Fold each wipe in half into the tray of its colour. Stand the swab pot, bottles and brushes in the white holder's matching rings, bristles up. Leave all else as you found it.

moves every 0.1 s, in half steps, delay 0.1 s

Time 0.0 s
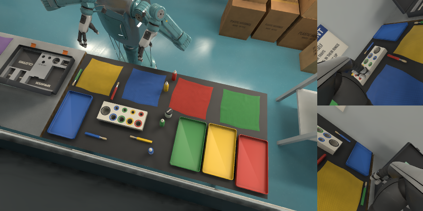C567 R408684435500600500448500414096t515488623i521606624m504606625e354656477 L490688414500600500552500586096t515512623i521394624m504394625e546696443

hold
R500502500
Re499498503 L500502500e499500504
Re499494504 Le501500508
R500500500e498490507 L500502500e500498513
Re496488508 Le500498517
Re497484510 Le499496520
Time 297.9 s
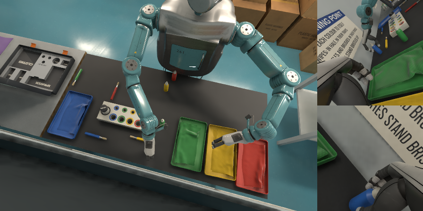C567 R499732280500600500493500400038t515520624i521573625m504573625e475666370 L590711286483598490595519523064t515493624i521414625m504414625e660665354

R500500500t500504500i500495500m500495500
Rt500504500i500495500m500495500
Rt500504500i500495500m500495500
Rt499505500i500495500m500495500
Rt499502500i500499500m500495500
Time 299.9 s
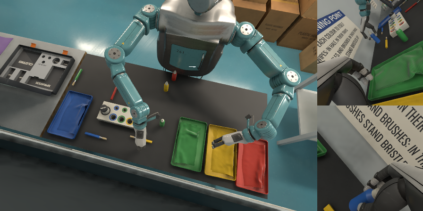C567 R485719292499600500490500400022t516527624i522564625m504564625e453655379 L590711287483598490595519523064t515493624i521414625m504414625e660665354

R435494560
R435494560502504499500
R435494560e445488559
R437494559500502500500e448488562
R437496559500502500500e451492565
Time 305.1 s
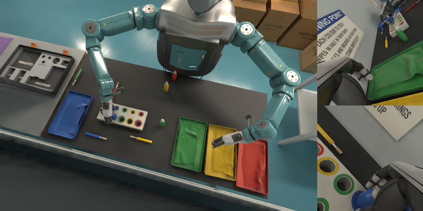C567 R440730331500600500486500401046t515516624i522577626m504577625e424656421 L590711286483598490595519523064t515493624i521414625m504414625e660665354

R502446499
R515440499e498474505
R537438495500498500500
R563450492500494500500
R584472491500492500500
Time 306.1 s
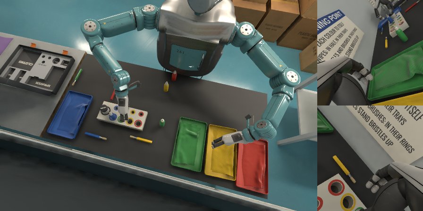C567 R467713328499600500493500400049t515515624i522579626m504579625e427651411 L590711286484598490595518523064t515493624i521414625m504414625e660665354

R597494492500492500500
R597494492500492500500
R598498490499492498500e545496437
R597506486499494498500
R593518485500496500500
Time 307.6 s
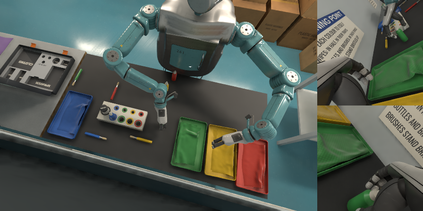C567 R515731321500600501503501400042t515518624i522575626m504576625e453663380 L590711286484598490595519523064t515493624i521414625m504414625e660665354

Rt500504500i500494500m500495500
Rt500504500i500494500m500495500
Rt500504500i500494500m500495500
Rt500504500i500494500m500495500
Rt500505500i500494500m500495500
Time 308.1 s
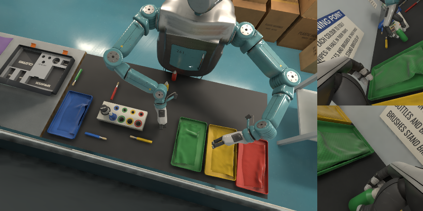C567 R515733321500600500503500400029t516524625i521567626m504568625e453663380 L590711286483598490595519523064t515493624i521414625m504414625e660665354

Rt499500500i500499500m500495500
Rm500495500
Rt500506498i499495498m500499499
Rt501513497i499491498m500499499
Rt501515497i499491498m500498499
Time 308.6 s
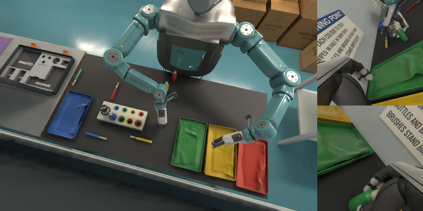C567 R515733321500600500503500400024t515525624i521564625m504564626e453663380 L590711286483598490595519523064t515493624i521414625m504414625e660665354

Rm500497499
R500498500i500490497m501496498
R500488500
R500472500
R498456501t501513497i499490497
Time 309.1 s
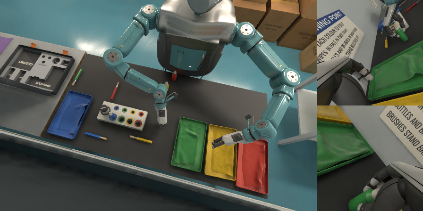C567 R515732321500600500503500400023t515526625i522563626m504564625e453663380 L590711286483598490595519523064t515493624i521414625m504414625e660665354

R490444502t502514497e487462505
R464446500500504500500e471460519
R435456502500506500500t502514496m500495498e455470535
R417474505500508500500t501514496m500494498e450480544
R408488506500508500500e448488551
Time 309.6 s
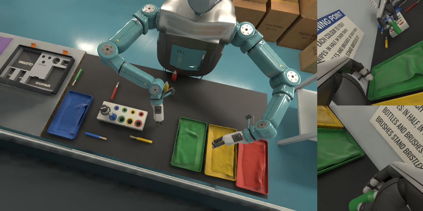C567 R506719322500600500500500400021t516527624i522561625m504565625e444654387 L590711286483598490595519523064t515493624i521414625m504414625e660665354

R407494506500510500500e450492555
R407494506500510500500e454492555
R406496505500508500500e460494553
R406494505501508502500e465494551
R407496506503510501500t501515496i499491497m500493498e468494552
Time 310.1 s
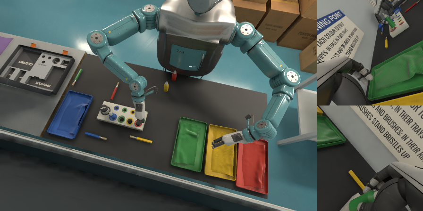C567 R484717323500600500493500400021t516527624i522561625m504565625e434652398 L590711286483598490595519523064t515493624i521414625m504414625e660665354

R408496506500508500500e472496551
R415502507500506500500e478498544
R427506510500506500500
R442512511
R453516511
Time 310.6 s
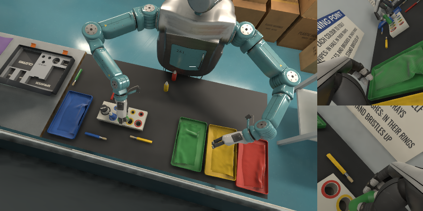C567 R461717325500600500486500401021t516527624i522561625m504565626e427652410 L590711286483598490595519523064t515493624i521414625m504414625e660664354

R467516508
R479512506
R489508504
hold
hold
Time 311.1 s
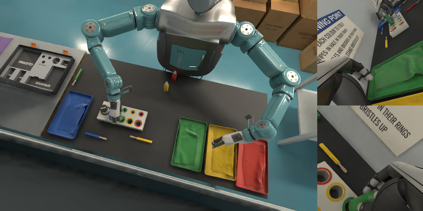C567 R453721327500600500485500401021t516527624i522561625m504565626e426653415 L590711286483598490595519523064t515493624i521414625m504414625e660665354

hold
R502500499499500503500
R504502499499500504500t500515496m501493497
R504506501498500507500
R505508502498500507500
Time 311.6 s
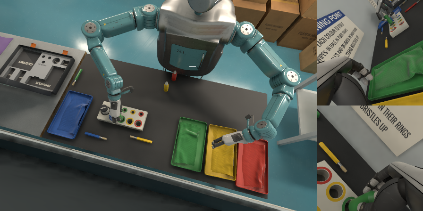C567 R453721327498600500485499401021t516527624i522561625m504565625e426653414 L590711286484598490595519523064t515493624i521414625m504414625e660665354

R503514503498500505500
R502518499
R500522500499500503500
R500522500
R500522500
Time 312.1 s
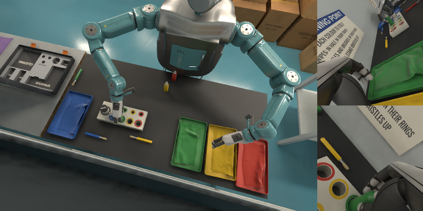C567 R453726327494600498485497401021t516527624i522561625m504565625e426656413 L590711286484598490595519523064t515493624i521414625m504414625e660665354

R500522500
R500520500
R500516500
R500512500
R500508500
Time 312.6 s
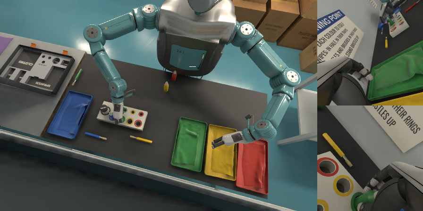C567 R454731327494600498485497401021t516527624i522561625m504565625e427658413 L590711286483598490595519523064t515493624i521414625m504414625e660665354

R500504500
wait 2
Rt500508498i500496499m500496499
Rt501500500i500500501m500499500
Rt500499500i500501500m500501500
Rt500499500i500502500m500502500
Rt500498500m500502500
Rt500497500i500503500m500503500
Rt500492500i500511500m500508500
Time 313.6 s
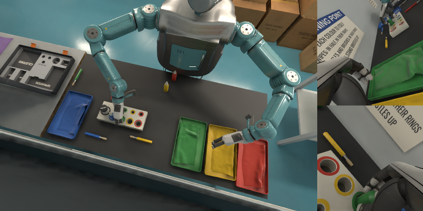C567 R454731327494600498485497401025t516525624i522563626m504567626e427659412 L590711286483598490595519523064t515493624i521414625m504414625e660665354

Rt499491500i499513500m500509500
Rt499494500
hold
Ri500502500
hold
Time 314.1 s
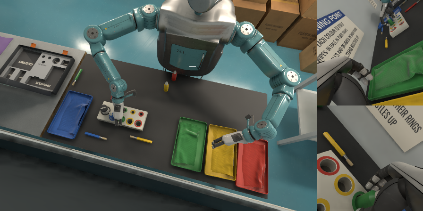C567 R454731327494600498485497401046t515516625i521577626m504577626e427659412 L590711286483598490595519523064t515493624i521414625m504414625e660665354

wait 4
R500492500e499490498
R500480500
R500462500
R500444500
R513434502
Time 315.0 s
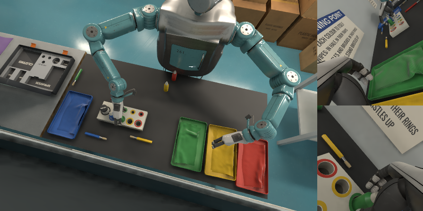C567 R453726327494600498485497401046t515516625i521577626m504577626e426655414 L590711286483598490595519523064t515493624i521414625m504414625e660665354

R538434505502496499500
R564448506501494497500
R586472509501492497500e512484470
R600490510501490497500t500498500i500502500m500502500e517490460
R602496512502490499500e521496454
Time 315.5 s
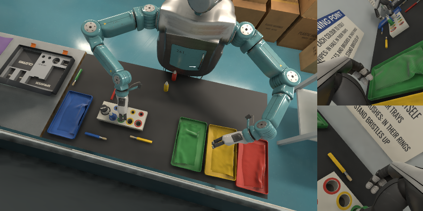C567 R466713328495600498489498401046t515516625i521577626m504577626e427651411 L590711287484598490595519523064t515493624i521414625m504414625e660665354

R602496512502490499500e528498447
R602496512501490497500e531498446
R602496512501490497500
R602496512501490497500
R602496512501490497500
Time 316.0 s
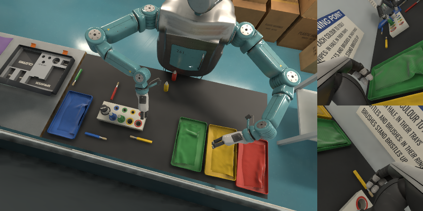C567 R493712332497600499498499400049t515514625i521579626m504579626e435650397 L590711286484598490595518523064t515493624i521414625m504414625e660665354

R602496512501492497500e553498440
R602494512501492497500e561496439
R602494512501490497500e564498442
R595496510501490497500e563502451
R580496509501492497500e556502460
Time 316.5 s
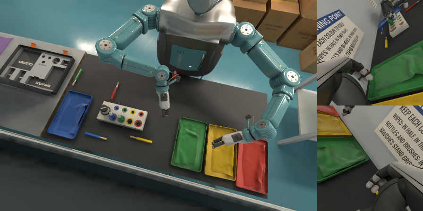C567 R520711335499600500506500400050t515514625i521579626m504579626e449650382 L590711286484598490595518523064t515493624i521414625m504414625e660665354

R562496507499494498500
R547498506499496498500
R530498502
R513500502500498500500
hold
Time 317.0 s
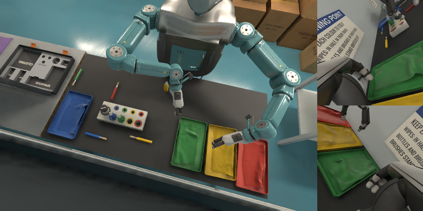C567 R535710337500600500511500401050t515514625i521579626m504579626e461651374 L590711286484598490595519523064t515493624i521414625m504414625e660665354

hold
hold
B494495501
B484487503
L497496503500500500500 B474478505
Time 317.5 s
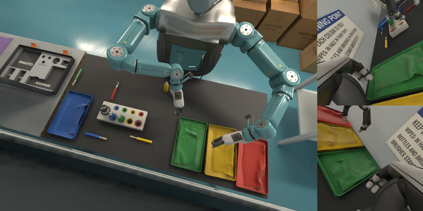C567 R535710339500600500512500401050t515514625i521579626m504579626e460651377 L589712289483598490595519524064t515493624i521414625m504414625e659665358

B465471506
B459466507
L501500502 B456463508
B455462508
B457463507
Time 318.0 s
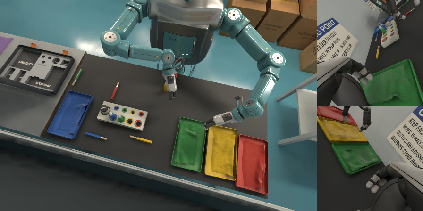C567 R526710363500600500515500401050t515514625i521579626m504579626e451651395 L581711314484598489595519526064t515493624i521414625m504414625e650665380

B462468507
B470475506
B479482504
B490491502
hold
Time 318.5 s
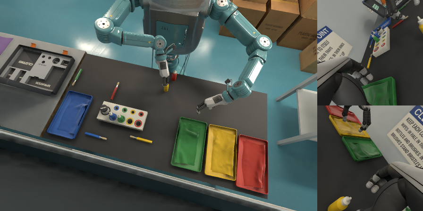C567 R517710383500600500517500401050t515514625i521579626m504579626e441651415 L574711335484598489594519528064t515493624i521414625m504414625e641665405

hold
hold
hold
hold
hold
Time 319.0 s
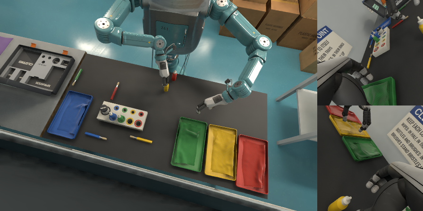C567 R517710382500600500517500401050t515514625i521579626m504579626e441651416 L574711335484598489594519528064t515493624i521414625m504414625e641665405

hold
R504506501
R508514504
R514524503
R517530505
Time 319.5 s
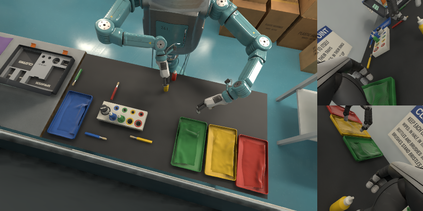C567 R519712382500600500517500401050t515514625i521579626m504579626e442652415 L574711335484598489594519528064t515493624i521414625m504414625e640665405

R518540504
R517548505
R511548502
R507544502e510524498
R503540501e506520500
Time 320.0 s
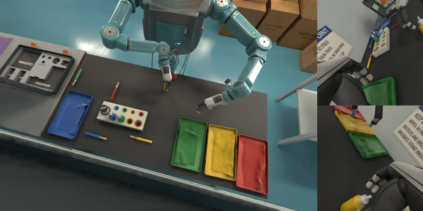C567 R522723383500600500517500401050t515514625i521579626m504579626e446659414 L574711335484598489594519528064t515493624i521414625m504414625e640665405

R502536499e504518501
R500530500
R500524500t500504500i500497500m500496500
R500518500t500506500i500495500m500494500
R500512500i500494500
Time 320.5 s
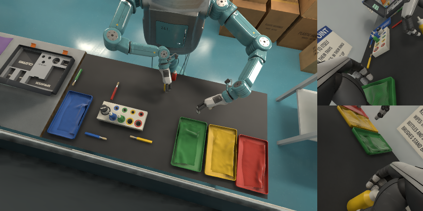C567 R523732383500600500517500401044t515517625i521577626m504576626e448665414 L574711335484598489594519528064t515493624i521414625m504414625e640665405

R500506500t500505500i500494500m500494500
Rt500504500i500494500m500494500
Rt500504500i500494500m500494500
Rt500504500i500494500m500494500
Rt500505500i500494500m500494500
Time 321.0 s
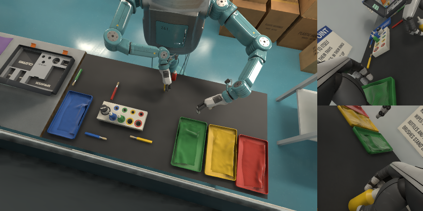C567 R523732383500600500517500401030t515523625i521568626m504568626e448665414 L574711335484598489594519528064t515493624i521414625m504414625e640665405

Rt500505500i500494500m500494500
Rt500500499m500499500
Rt500507498i500496498m500498498
Rt501514496i500493497m500496497
Rt502519496i499491497m500495498
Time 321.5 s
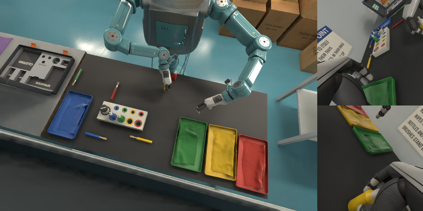C567 R523732383500600500517500401024t515524624i521563625m504564625e448665414 L574711335484598489594519528064t515493624i521414625m504414625e640665405

Rt502517496
Ri499490497m501494498
Rt501515496
hold
hold
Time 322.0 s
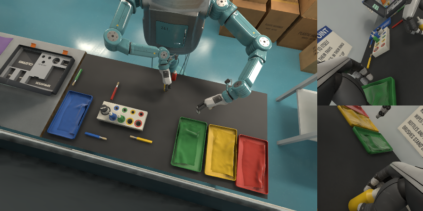C567 R523732383500600500517500401022t516527624i521564625m504564625e448665414 L574711335484598489594519528064t515493624i521414625m504414625e640665405

R500488500
R500474500
R498460501
R497450497
R482444481500504500500e484460502
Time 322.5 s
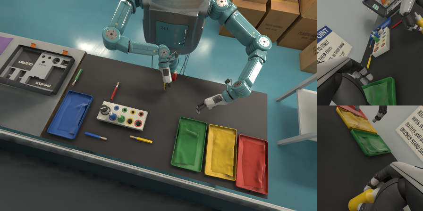C567 R522725383500600500517500401022t516527624i521564625m504564625e446661414 L574711335484598489594519528064t515493624i521414625m504414625e640665405

R468446465502506499500e475458507
R452464451502508499500e468470512
R443484444500510500500e467486514
R439496439500512500500e471494513
R439496437500512500500e473496514
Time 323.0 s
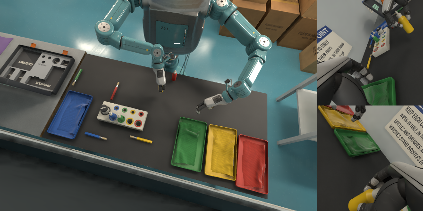C567 R512717372500600500510500400022t516527624i521564625m504564625e440655416 L574711335484598489594519528064t515493624i521414625m504414625e640665405

R439498437498510501500e479496512
R441498438498510501500
R441498438500510500500
R441498438500510500500
R439498439498512501500
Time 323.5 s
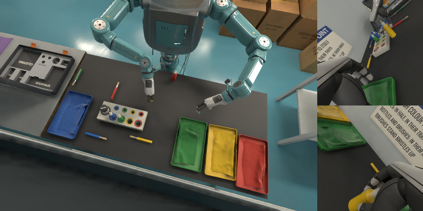C567 R496716356500600501500501400022t516527624i521564625m504564625e435654419 L574711335484598489594519528064t515493624i521414625m504414625e640665405

R439496439498512501500
R439496439500512500500e503496497
R441498438500510500500e507496495
R441498437498510501500e512500493
R441500438498510501500
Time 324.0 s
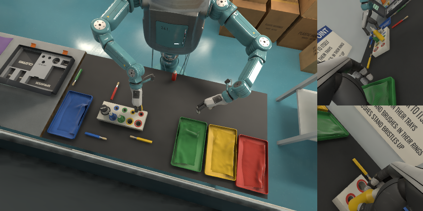C567 R480716339500600501490501400022t516527624i521564625m504564625e435654419 L574711334484598489594519528064t515493624i521414625m504414625e640665405

R448504445
R455510453498504501500
R464514460
R472518470
R481516477
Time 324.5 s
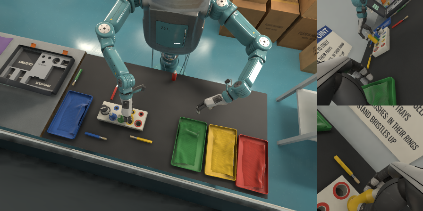C567 R468718326500600500486500401022t516527624i521564625m504564625e440657416 L574711335484598489594519528064t515493624i521414625m504414625e640665405

R486512484
R493506492
Rt500515496
R500500500
hold
hold
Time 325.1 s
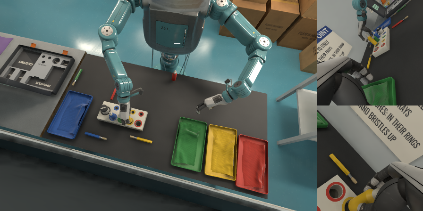C567 R466720323500600500486500401022t515527624i521564625m504564625e443660415 L574711335484598489594519528064t515493624i521414625m504414625e640665405

R500504500
R500510500499500503500
R501516502
R501520502
R500522500
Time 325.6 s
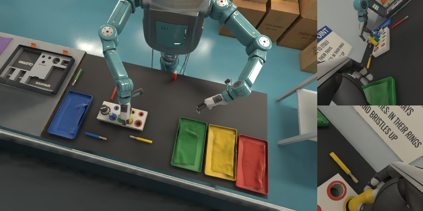C567 R466723324499600499486499401022t515527624i521564625m504564625e444661415 L574711335484598489594519528064t515493624i521414625m504414625e640665405

R500524500
R500522500
R500522500
R500520500
R502516499
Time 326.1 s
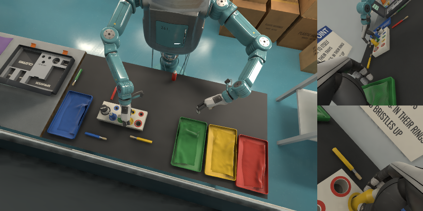C567 R466729324499600499486499401022t515527624i521564625m504564625e445664415 L574711335484598489594519528064t515493624i521414625m504414625e640665405

R500512500
R500508500
hold
R500502500
hold
hold
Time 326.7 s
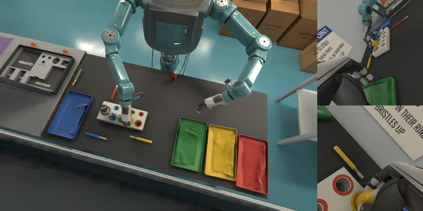C567 R466731323499600499486499401023t515526624i521564625m504564625e446666415 L574711335484598489594519528064t515493624i521414625m504414625e640665405

Rt500507498i500495498m500497499
Rt501500500i500500501m500499500
Rt500499500i500501500m500501500
Rt500499500i500502500m500502500
Rt500498500i500502500m500503500
Rt500498500i500503500m500503500
Rt500492500i500509500m500509500
R500500500i500510500m500510500
hold
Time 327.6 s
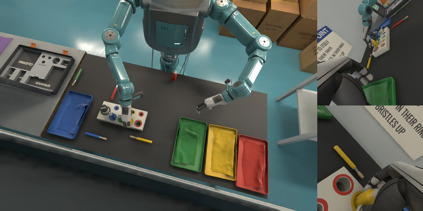C567 R466731323499600499486499401033t515522624i521569626m504570626e446666415 L574711335484598489594519528064t515493624i521414625m504414625e640665405

Rt500498500
hold
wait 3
R500492500
R500480500
R500462500e489472500
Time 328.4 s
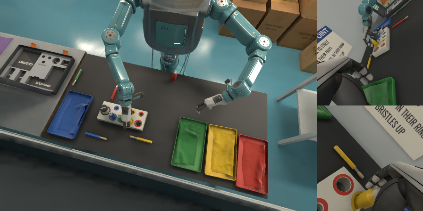C567 R466731323499600499486499401046t515516624i521577626m504577626e446666415 L574711335484598489594519528064t515493624i521414625m504414625e640665405

R500446500
R510436509500498500500
R525436527500494500500
R541450547500488500500
R555472563502484499500
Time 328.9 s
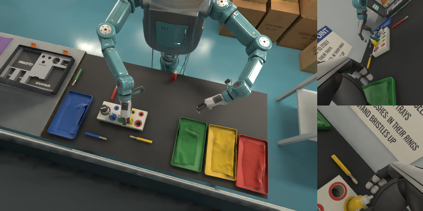C567 R468717326498600499488498401046t515516624i521577626m504577626e440657416 L574711334484598489594519528064t515493624i521414625m504414625e640665405

R563490573502482499500t500498500i500502500m500502500e466482519
R566496576502482499500e472484517
R566498576502482499500e481490511
R566500576502482499500e484496510
R568498575502482499500e491496505
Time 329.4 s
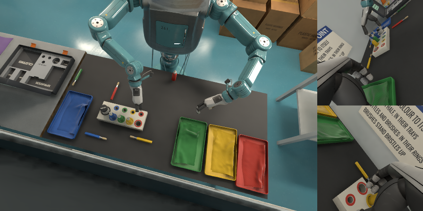C567 R484713344499600498503498400049t515515624i521579626m504579626e432653421 L574711335484598489594519528064t515493624i521414625m504414625e640665405

R568498575502482499500e498496501
R567498573502482499500e502496499
R565496574504482499500e507496495
R566496576504482499500e509498495
R566498576502482499500e516500490
